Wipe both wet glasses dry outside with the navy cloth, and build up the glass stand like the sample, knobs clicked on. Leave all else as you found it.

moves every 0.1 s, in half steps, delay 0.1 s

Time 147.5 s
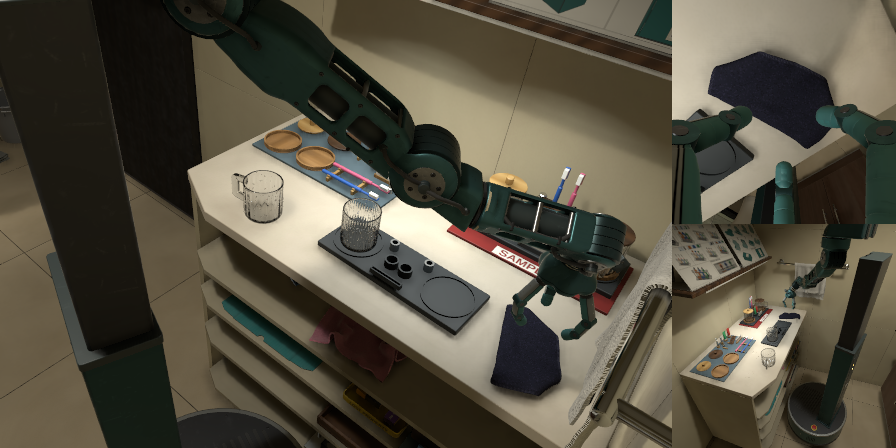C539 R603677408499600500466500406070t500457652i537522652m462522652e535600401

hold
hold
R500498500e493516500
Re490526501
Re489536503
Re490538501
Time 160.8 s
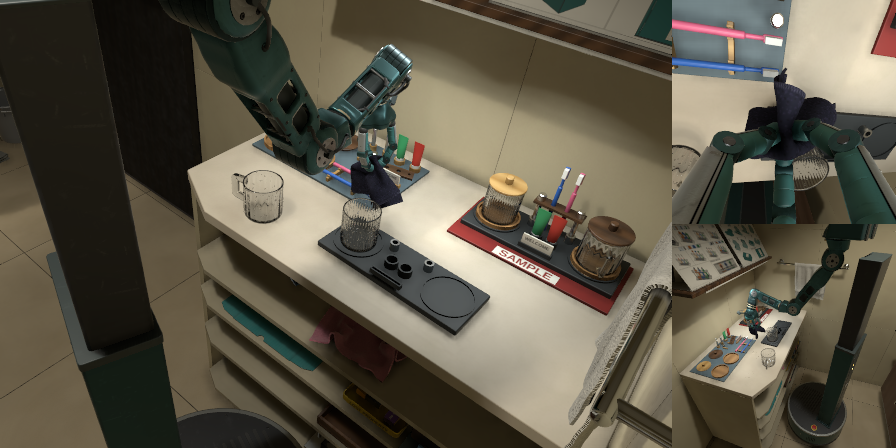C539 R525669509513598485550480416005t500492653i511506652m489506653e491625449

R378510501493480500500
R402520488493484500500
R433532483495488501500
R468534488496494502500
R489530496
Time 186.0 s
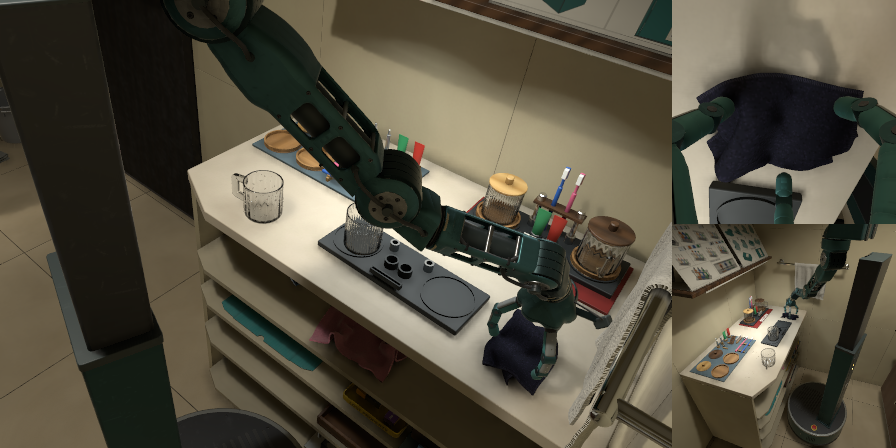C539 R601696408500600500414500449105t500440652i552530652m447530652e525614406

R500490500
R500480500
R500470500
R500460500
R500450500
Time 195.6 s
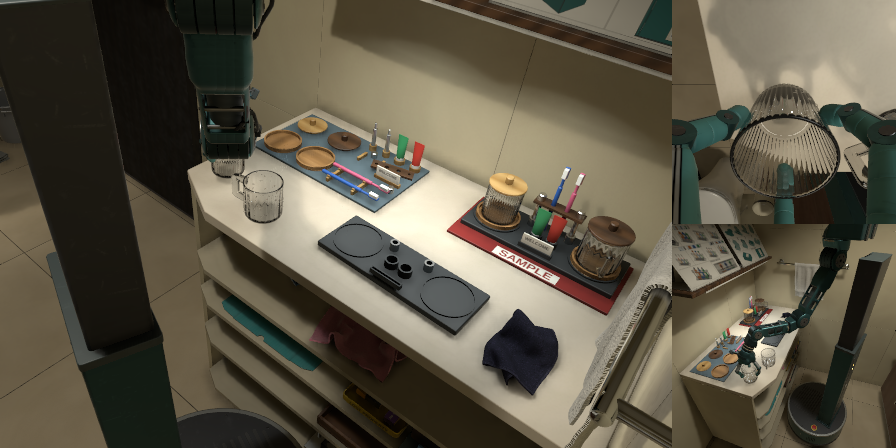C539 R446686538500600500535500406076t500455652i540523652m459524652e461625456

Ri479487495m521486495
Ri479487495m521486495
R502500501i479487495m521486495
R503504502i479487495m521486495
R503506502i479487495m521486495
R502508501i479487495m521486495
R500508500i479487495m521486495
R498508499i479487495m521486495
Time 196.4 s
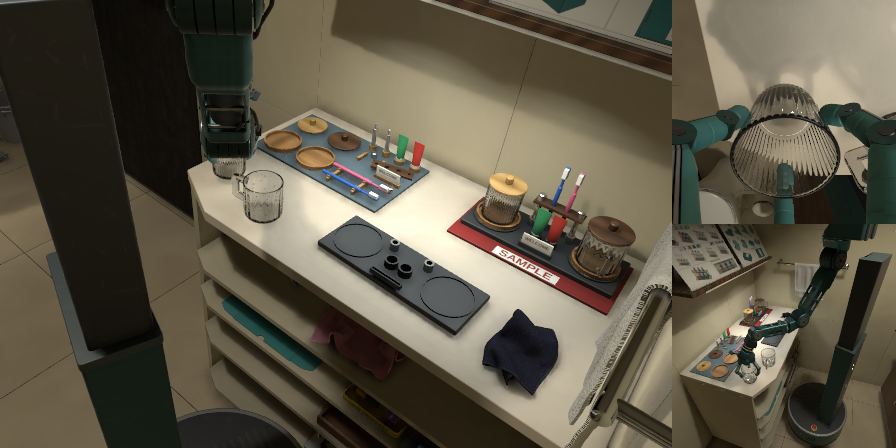C539 R447687538500600500535500406076t500455652i540523652m459524652e461625456

R498508499i479487495m521486495
R501510498i479486494m521486495
R501508498i479486494m521486495
R500508500i479486494m521486494
R500506500i479486494m521486494
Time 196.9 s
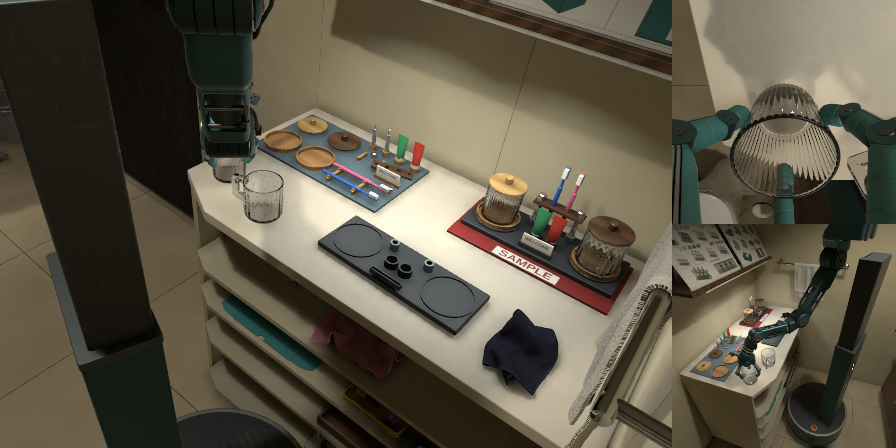C539 R447690538500600500535500406076t500455652i540523652m459524652e461625456

R500504500i479486494m521486494
Ri479486495m521486495
Ri480486495m521486495
Ri480486495m521486495
Ri480486495m520486495
R501502498t500512498i484490497m516489497
Rt500504499i495496499m505496499
R501500498t500499500i501500500m499500500
Rt500499500
R500498500t500498500i501501500m499501500
R500492500t500498500i502501500m498501500
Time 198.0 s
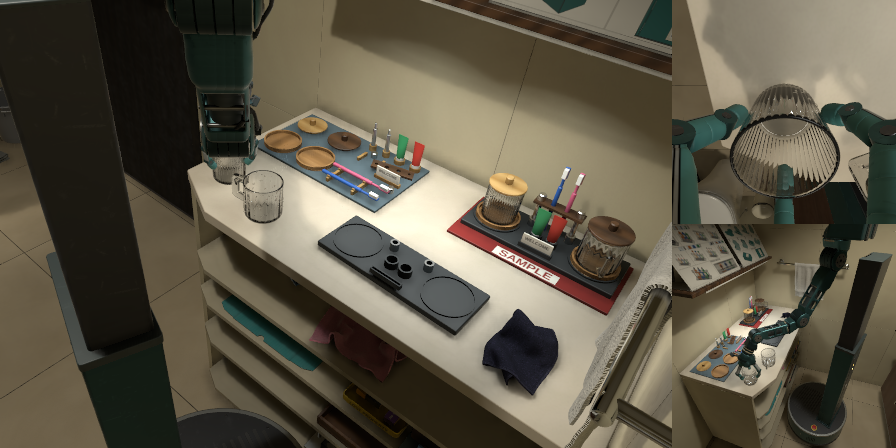C539 R447691538500600500535500406079t500453652i542524652m457525652e461625456

R500484500t500494500i505503500m495503500
R500462500t500489500i509505500m491505500
R502442497500498500500t500486500i512507500m489507500
R514430480501486498500i509505500m492505500
R526434460500470500500
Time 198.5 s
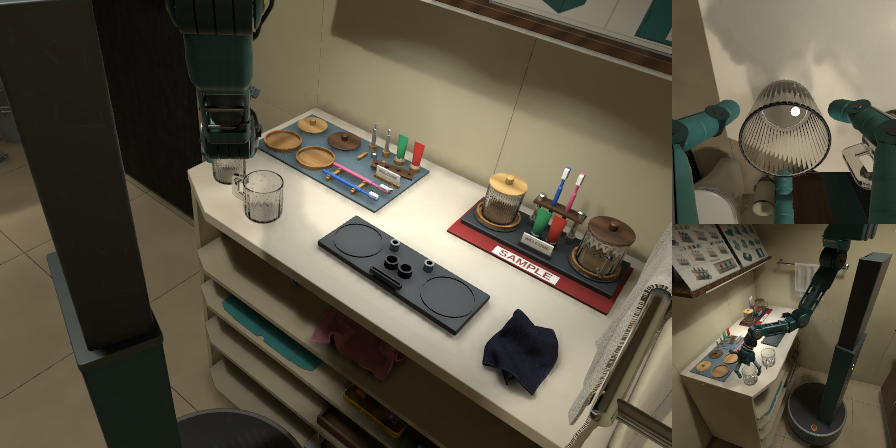C539 R447681537500600500536500407103t500440652i552530653m448530653e462626454

R541454440500454500500
R552476429500446500500
R556490422498442499500
R554496423498440499500
R554502423498440499500
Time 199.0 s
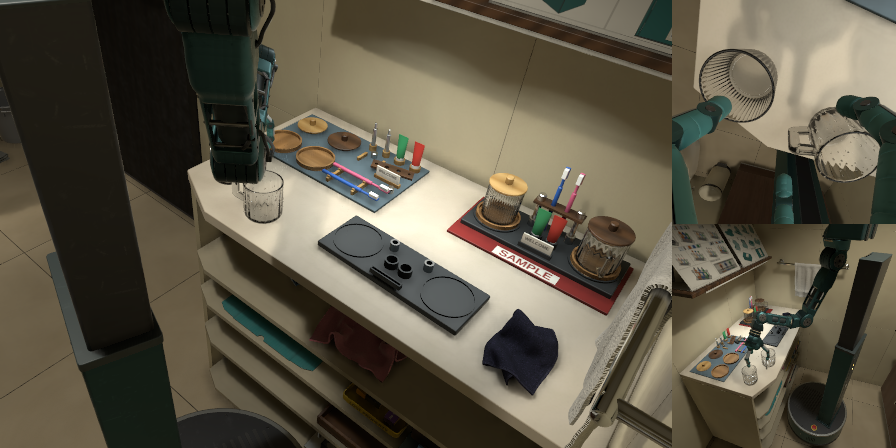C539 R458673521500600501572500431110t500437652i555531653m445532652e469632443

R553506424498442499500
R547510433498448499500
R541514443497456501500
R529518459497468501500
R517516475498480499500
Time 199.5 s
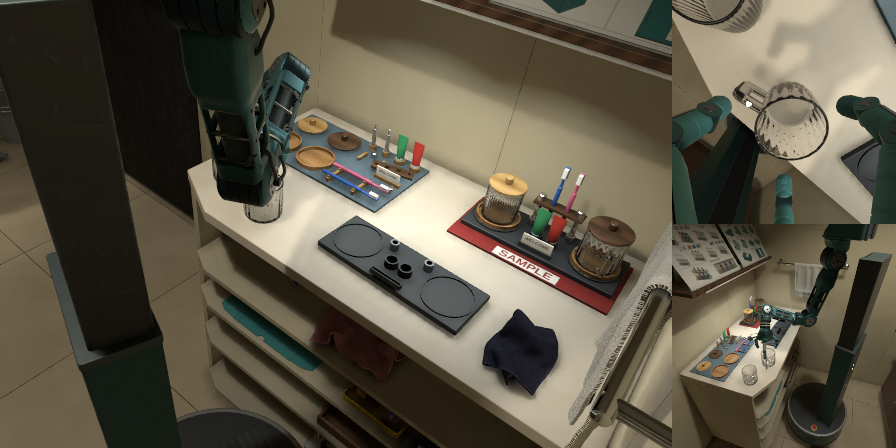C539 R470675503500600501595500470110t500437652i555531653m445532652e472634435

R509512489
R503510495
hold
R500502500
hold
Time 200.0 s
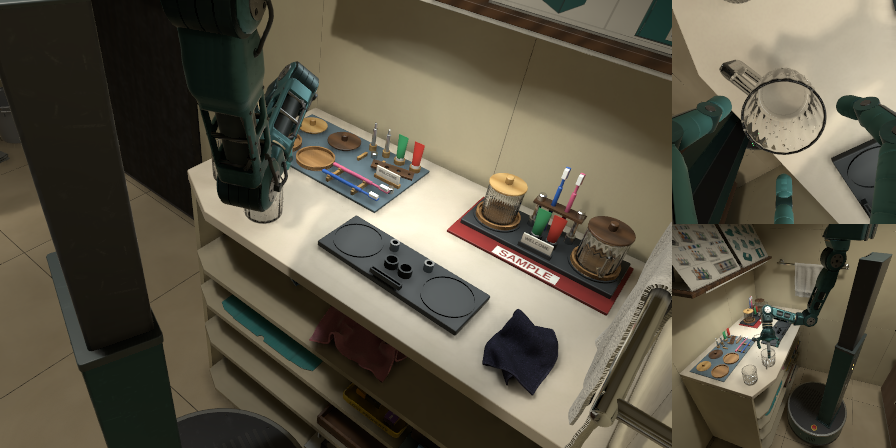C539 R472677501501600500597500475110t500437652i555531653m445532652e473634434

hold
R499506506499496502500
R496516511499494502500
R497534510
R499546506
R499548502
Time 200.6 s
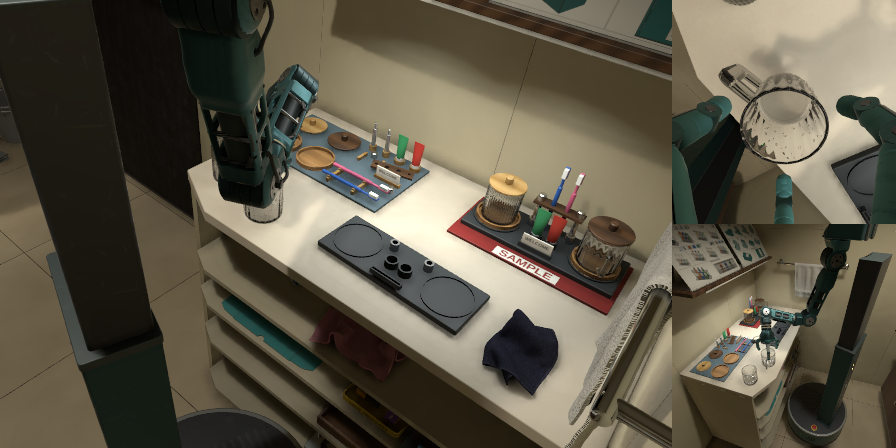C539 R471682503500600500597500478110t500437652i555531653m445532652e473634435

R500542500
R501530498
R500518500
R500508500
hold
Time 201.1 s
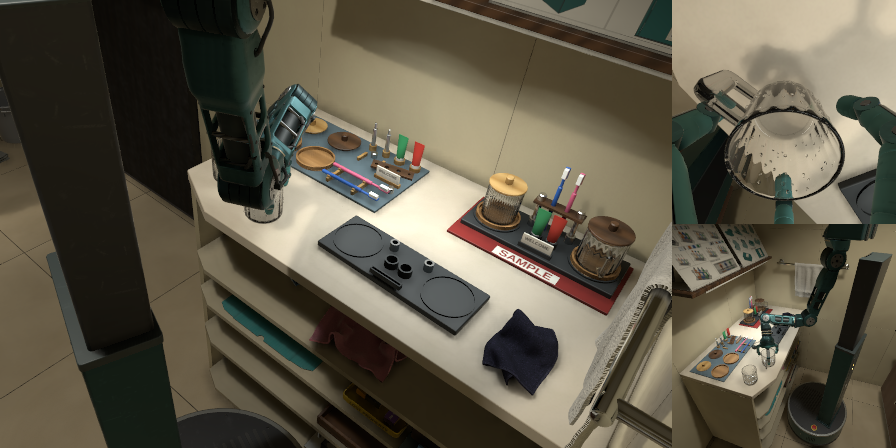C539 R471690503500600500597500478110t500437652i555531653m445532652e473634435

hold
hold
Rt500509501i496498500m504497500
hold
Rt500507500i496498500m504497500
Rt500501500i496498500m504497500
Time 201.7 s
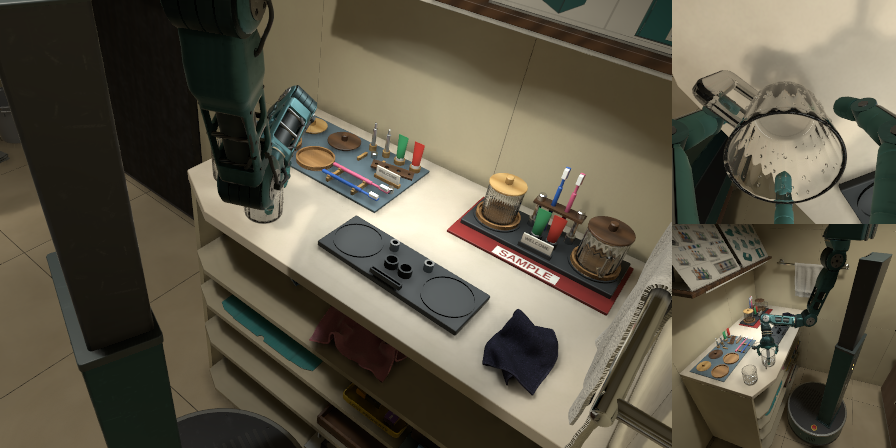C539 R471691503500600500597500478099t500445653i551530653m449530652e473634435

Rt500498500i496498500m504497500
Rt500499500i496498500m504497500
Rt500501500i496498500m504497500
Rt500503500i496498500m504497500
Rt500504500i496498500m504497500
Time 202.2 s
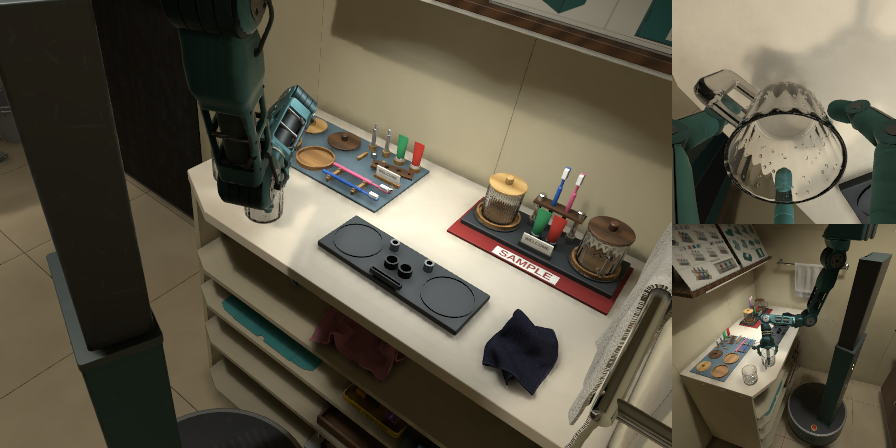C539 R471691503500600500597500478091t500445653i546527652m454527652e473634435

Rt500504500i496498500m499500500
Rt500505500i499500500
Rt500505500
Rt500505500
Rt500503500i495497500m505497500
Rt500509498i486492498m514492498
Rt500515497i478487495m522487496
R502498501t500517497i476487495m523487496
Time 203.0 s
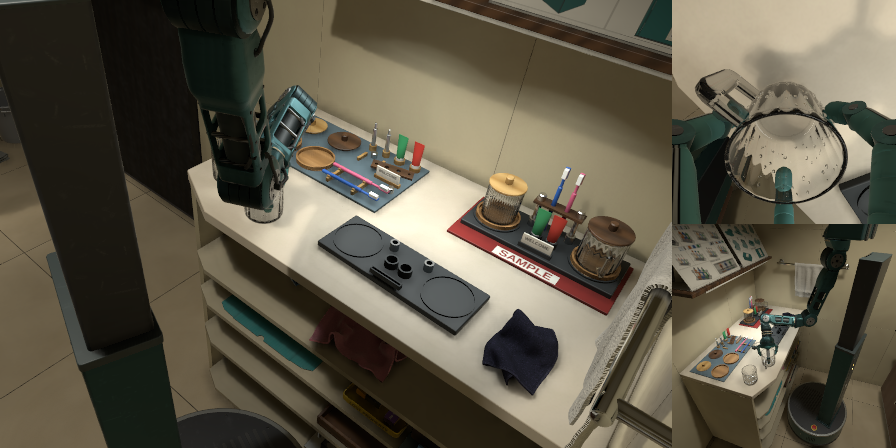C539 R471691503500600500597500478084t500452652i544525652m455526652e473634435

R500492500
R505478499500504500500
R513462494500512500500m522488496
R532456486502528501500m522488496
R552462475502546501500
R567470470500560500500
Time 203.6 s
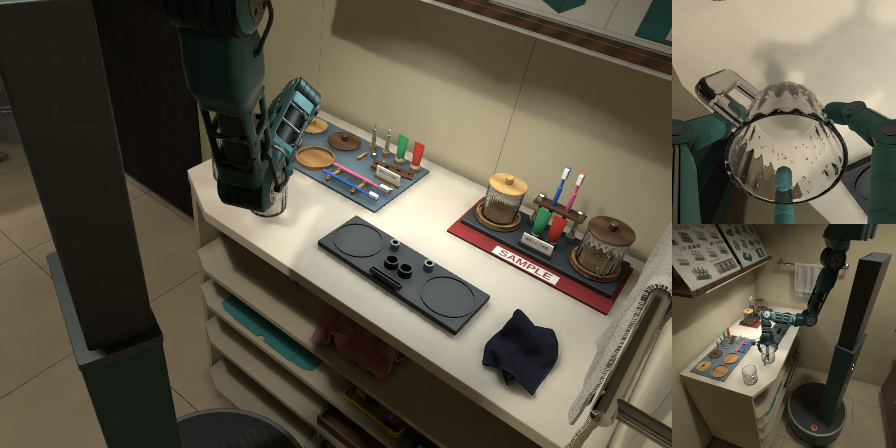C539 R476683501500600500593501464083t500452652i544525652m455526652e473635431

R571478471500564500500
R571484471500564500500
R571488471500564500500
R571490471498564499500
R570490470498562499500
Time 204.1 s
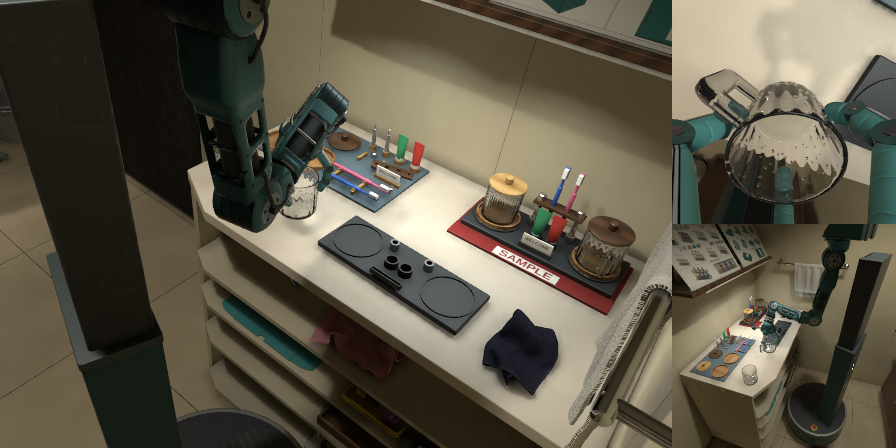C539 R494679493499600501559501419083t500452652i544525652m455526652e473636422

R570492470500562500500
R571494471501564498500m523489496
R571498471498564499500m523489496
R570500470498564499500m523489496
R567502470500560500500m523489496
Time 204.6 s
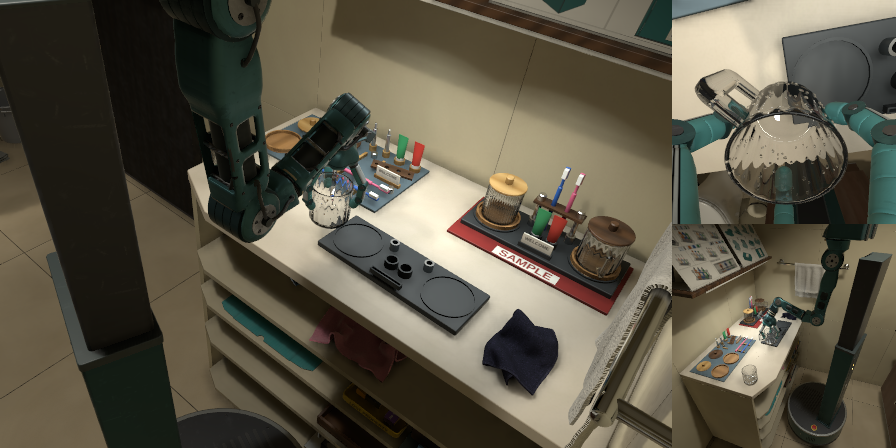C539 R513678485499600500505500400083t500452652i544525652m455526652e473637419

R562504474501556498500m523489496
R550508479499544497500m523489496
R534512486499530497500m523489496
R519512492498516499500m523489496
R507510497500506500500m523489496
